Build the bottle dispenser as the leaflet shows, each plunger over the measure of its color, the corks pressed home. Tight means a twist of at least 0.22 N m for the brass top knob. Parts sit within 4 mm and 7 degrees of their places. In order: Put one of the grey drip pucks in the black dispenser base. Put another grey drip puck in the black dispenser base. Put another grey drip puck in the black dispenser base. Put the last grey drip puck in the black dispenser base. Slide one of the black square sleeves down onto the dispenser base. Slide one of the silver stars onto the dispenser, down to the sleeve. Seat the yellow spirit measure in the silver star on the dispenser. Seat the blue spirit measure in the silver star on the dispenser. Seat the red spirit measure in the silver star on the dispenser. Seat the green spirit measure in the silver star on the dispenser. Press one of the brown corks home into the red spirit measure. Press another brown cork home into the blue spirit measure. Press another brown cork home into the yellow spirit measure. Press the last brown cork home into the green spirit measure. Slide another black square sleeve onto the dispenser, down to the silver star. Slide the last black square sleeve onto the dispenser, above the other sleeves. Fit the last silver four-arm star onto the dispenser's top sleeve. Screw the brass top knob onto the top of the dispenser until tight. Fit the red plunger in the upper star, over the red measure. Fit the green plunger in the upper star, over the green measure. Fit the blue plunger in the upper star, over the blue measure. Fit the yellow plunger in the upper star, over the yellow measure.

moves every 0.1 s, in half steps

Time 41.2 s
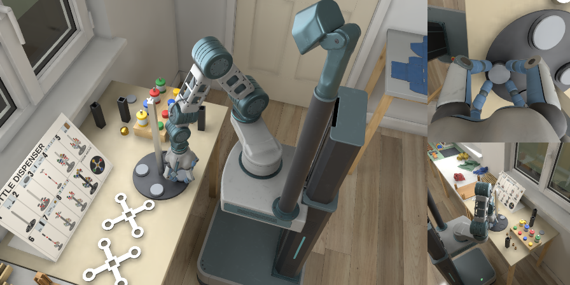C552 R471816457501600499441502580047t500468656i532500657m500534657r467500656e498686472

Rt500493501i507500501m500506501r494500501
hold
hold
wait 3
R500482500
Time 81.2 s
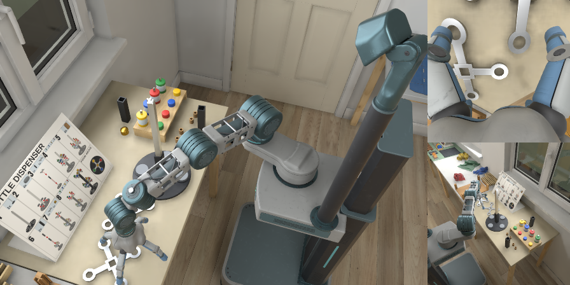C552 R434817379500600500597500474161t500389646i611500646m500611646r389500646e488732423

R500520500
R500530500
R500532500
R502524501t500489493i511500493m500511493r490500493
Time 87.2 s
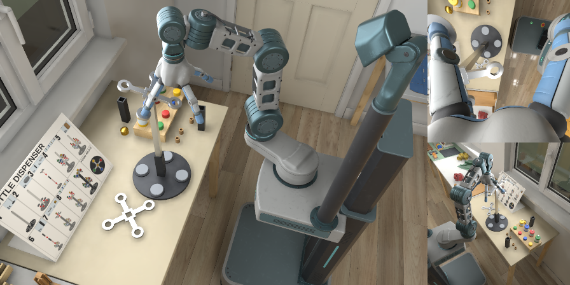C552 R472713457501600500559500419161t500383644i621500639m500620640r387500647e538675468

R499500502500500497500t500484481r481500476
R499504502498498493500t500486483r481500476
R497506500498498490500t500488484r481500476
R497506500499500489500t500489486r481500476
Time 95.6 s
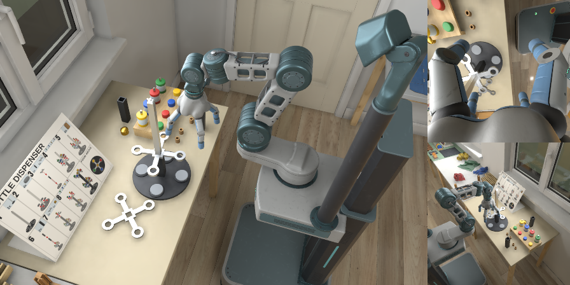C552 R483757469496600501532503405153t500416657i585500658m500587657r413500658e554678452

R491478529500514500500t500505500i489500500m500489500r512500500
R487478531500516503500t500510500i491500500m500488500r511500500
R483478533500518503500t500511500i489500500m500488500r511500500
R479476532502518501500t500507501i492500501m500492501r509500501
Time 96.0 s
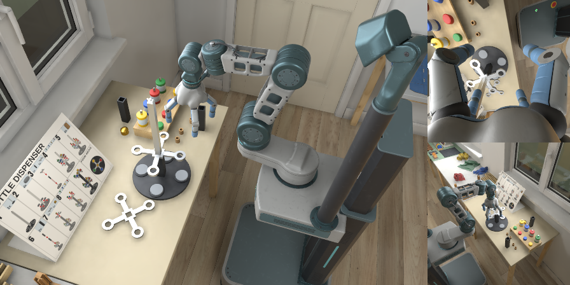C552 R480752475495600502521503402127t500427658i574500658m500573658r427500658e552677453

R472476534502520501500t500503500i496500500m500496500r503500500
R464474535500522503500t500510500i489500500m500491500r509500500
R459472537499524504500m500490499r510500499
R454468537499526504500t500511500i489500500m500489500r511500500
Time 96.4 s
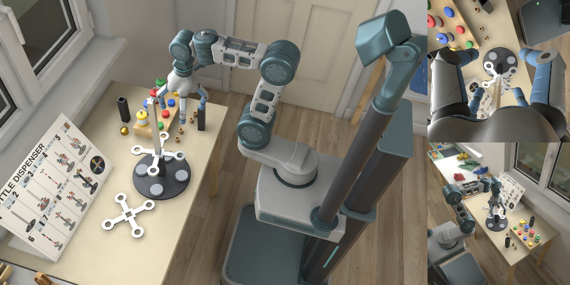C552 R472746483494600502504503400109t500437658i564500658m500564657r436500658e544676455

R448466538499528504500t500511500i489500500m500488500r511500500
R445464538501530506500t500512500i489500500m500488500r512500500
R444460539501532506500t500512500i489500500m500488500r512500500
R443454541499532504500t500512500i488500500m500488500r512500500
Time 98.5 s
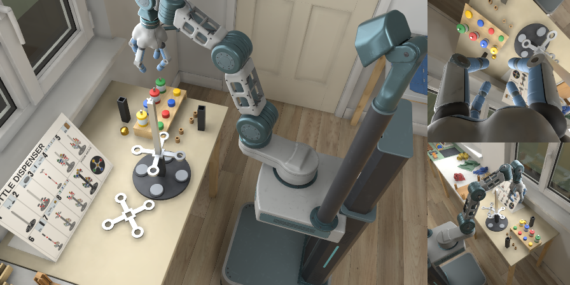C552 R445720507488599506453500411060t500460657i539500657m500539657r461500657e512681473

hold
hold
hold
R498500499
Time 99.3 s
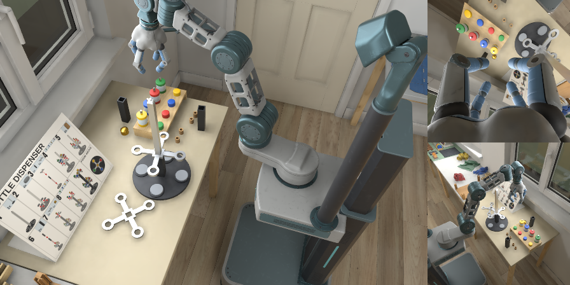C552 R444723508488599505452499413060t500460657i539500657m500539657r461500657e512681472

R481554510499516502500e503500513
R478562511500518503500e510504532
R477568515499522504500e512508541
R476578516498528506500
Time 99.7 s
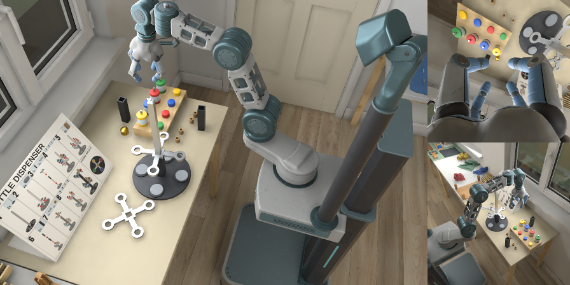C552 R439737511487599507439498421060t500460657i539500657m500539657r461500657e513682477

R469586513496532507500
R467590514496534507500
R472590515496536507500
R473590514496536507500
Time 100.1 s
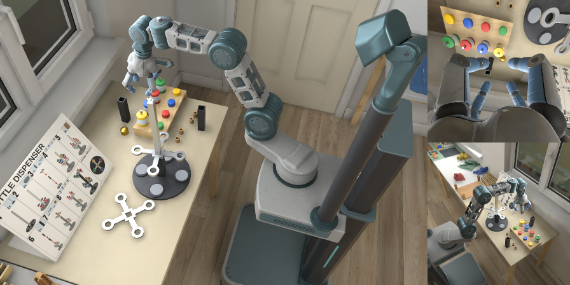C552 R433756514485599508421493439060t500460657i539500657m500539657r461500657e510685481

R474592512496534507500
R478596511495534509500
R482592509495532509500
R486582507496526505500
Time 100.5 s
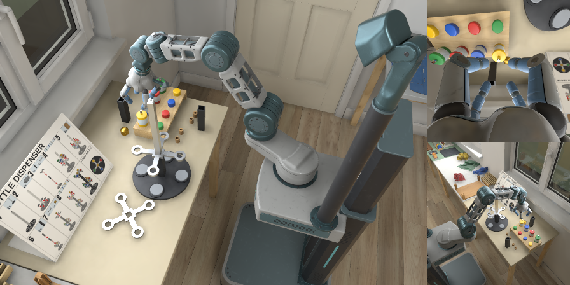C552 R428775516482598509409487459060t500460657i539500657m500539657r461500657e504689484

R489566504497518503500
R493548502499512504500
R499528502
R502512501
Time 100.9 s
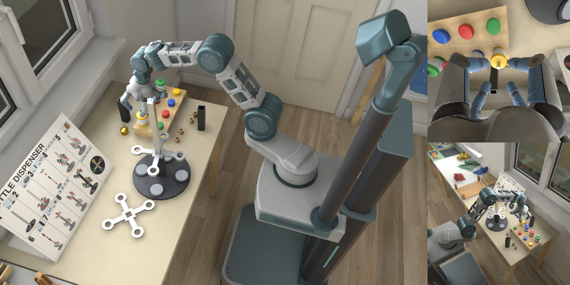C552 R427785517481598509407485466060t500460657i539500657m500539657r461500657e501692485

R500504500
hold
hold
R500512500
R500524500
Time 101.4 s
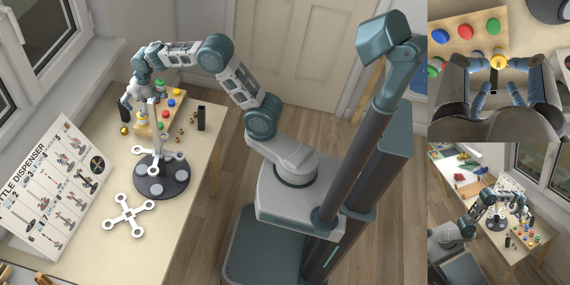C552 R427786517481598509407485466060t500460657i539500657m500539657r461500657e500693485

R500532500
R500532500
R500534500
R500534500t500506500i494500500m500495500r505500500
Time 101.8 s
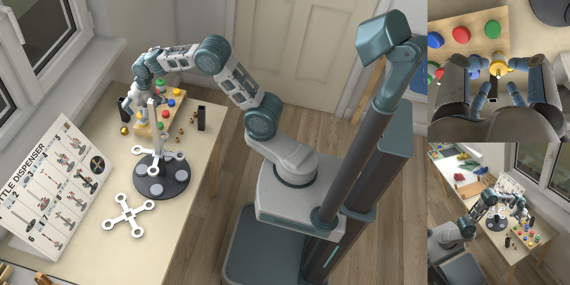C552 R427793517481598509407485466060t500460657i539500657m500539657r461500657e498695486

R500532500t500512500i488500500m500489500r511500500
R500526500499502502500t500512500i488500500m500489500r512500500
R501514498t500502499i496500499m500496499r504500499
R500504500500500500500t500510496i484500494m500484494r516500494
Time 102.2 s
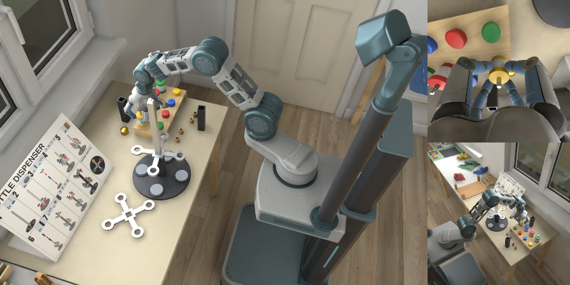C552 R427798517481598509407485467041t500471658i530500658m500531657r470500658e497697487

R500502500t500519491i470500485m500470485r529500485
Rt500525487i462500477m500462478r538500477
Rr537500478
Rt500523488
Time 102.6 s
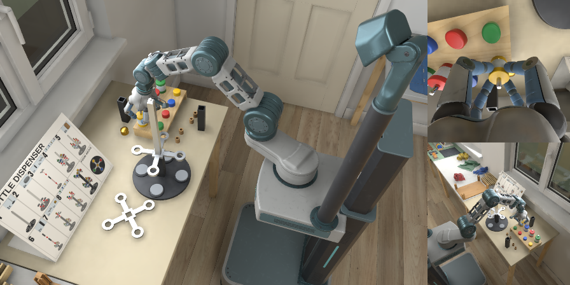C552 R427798517481598509407485467037t500473656i528500657m500529656r472500656e496697487

Rt500522489i464500478
hold
hold
R500482500
R500464500
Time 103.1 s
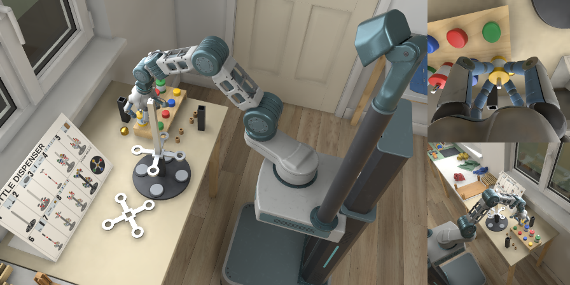C552 R427796517481598509407485467037t500473656i528500656m500529656r472500656e497696487

R500450500
R498446496500504500500
R495446481498512499500
R492448465497522497500
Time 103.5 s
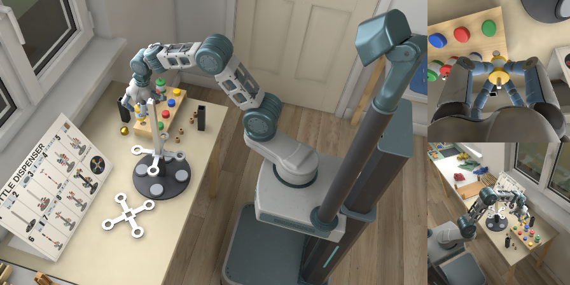C552 R427785514482598509405485472037t500473656i528500656m500529656r472500656e500692484

R490446455497532497500
R488446451497536497500
R487448453497538497500
R486452454498540496500
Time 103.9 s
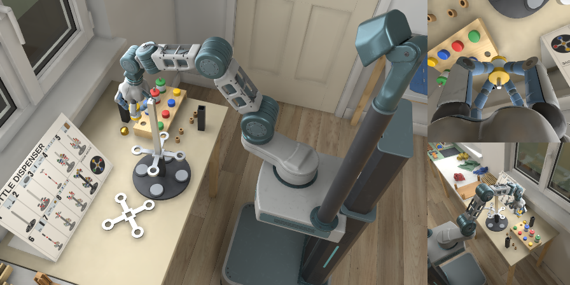C552 R424773504486598511401486499037t500473656i528500656m500529656r472500656e499689476

R484456456498540496500
R486460454500538497500
R493466452500538497500
R498472449500538500500
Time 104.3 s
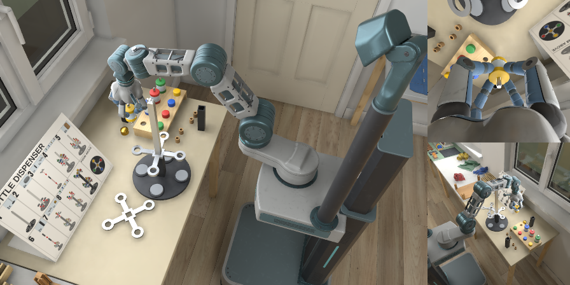C552 R422765494492599514405488528037t500474655i527500656m500529656r472500656e496689468

R503478446500538500500
R509482442501540498500
R512484442501540498500
R516486440501538498500t500521490i465501479m499463478r537501478
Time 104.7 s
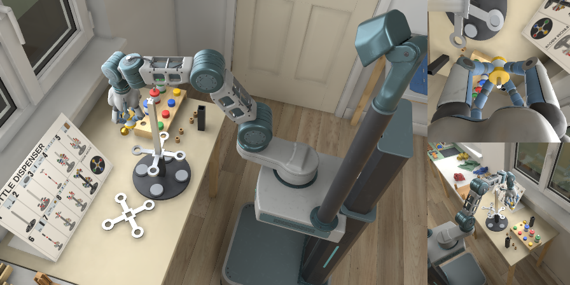C552 R424762482496599516417488554037t500474655i527500656m500529656r472500656e495688460

R520488438503538500500
R521488434503538500500i465501479m499463478r537501478
R521492434504534498500i465501479m499463478r537501478
R520494441504528498500i465501479m499463478r537501478
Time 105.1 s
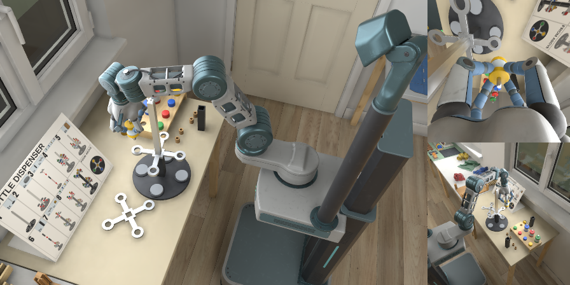C552 R428759469501598518434487574037t500474655i527500656m500529656r472500656e496686451

R518498453501522498500i465501479m499463477r537501477
R512500466500514500500i465501479m499463477r537501477
R507500482500506500500i465502479m499463477r537501477
Ri465502479m499463477r537502477
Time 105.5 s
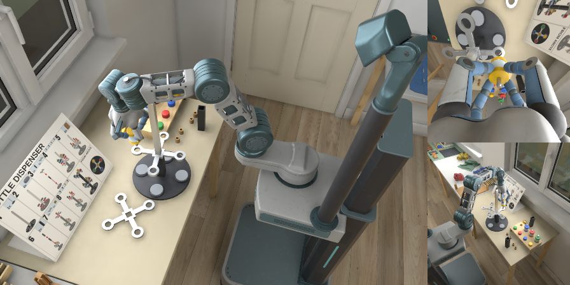C552 R431759463502598519441486579037t500474655i527500656m500529656r472500656e497685446

Ri465502479m499463477r537502477
Ri465502479m499463477r537502477
Ri465502479m499463477r537502477
R499502502497500500500i465502479m499463477r537502477e503502515
R502504501492500501500i465502479m499463477r537502477
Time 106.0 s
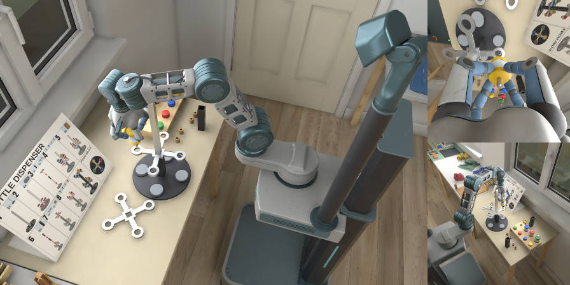C552 R430760463502598517441487579037t500474655i527500656m500529656r472500656e497685447

R503512503490500502500i465502479m499463477r537502477
R503526500i465502479m499463477r537502477
R501538498i465502479m499462477r537502477
R500542500i465502479m499462477r537502477
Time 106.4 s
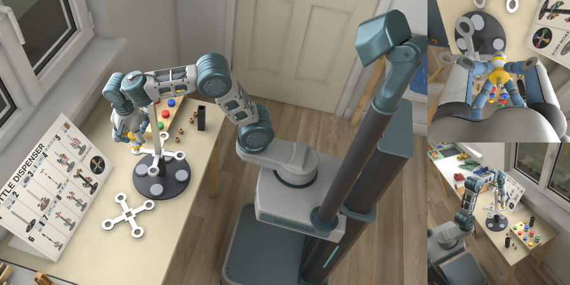C552 R431766463502599514441490580037t500474655i527500656m500529656r472500656e499685451

R500538503i465502479m498462477r537502477
R502534501i465502479m498462477r537502477
R500524500i465502479m498462477r537502477
R500512500t500520490i465502479m498462477r537502477
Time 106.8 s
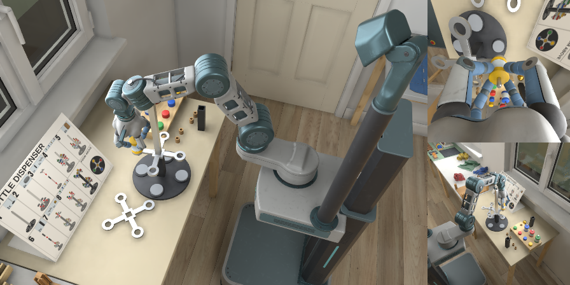C552 R431772463502599514441490580037t500474655i527500656m500529656r472500656e498686452

Ri465503479m498462477r537502477
Ri465503479m498462477r537503477
Ri465503479m498462477r538503477
Rt500515493i473502485m499470484r530502484
Rt500505498i490501496m499489496r511501496
Rt500499500i501500500m500501500r499500500
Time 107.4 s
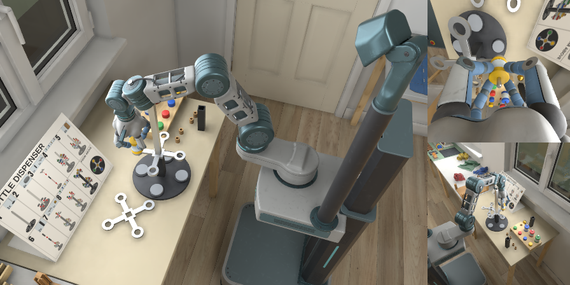C552 R431773463502599514441490580038t500473655i528500656m500530657r471500657e498686453

Rt500497500i503500500m500503500r497500500
Rt500495500i505500500m500505500r495500500
Rt500492501i509500500m500507500r493500500
Rt500492501
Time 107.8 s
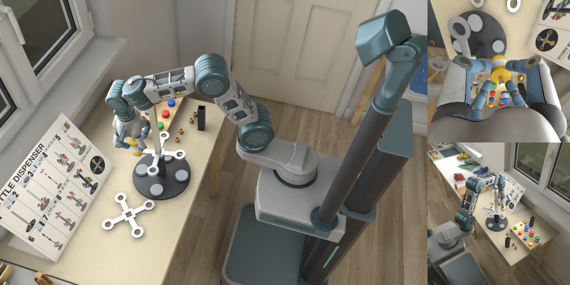C552 R431773463501599514441490580051t500466656i534500657m500536657r465500657e498686453

Rt500495502i505500501
Rm500501500
Rt500499501
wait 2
R500484500
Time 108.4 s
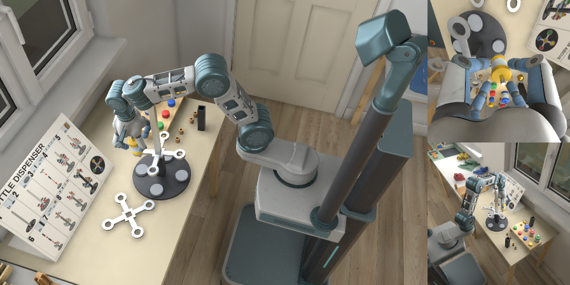C552 R431772463502599514441490580057t500462658i538500657m500538657r462500657e498686453

R500466500
R500458503
R500462510
R496474536498502499500
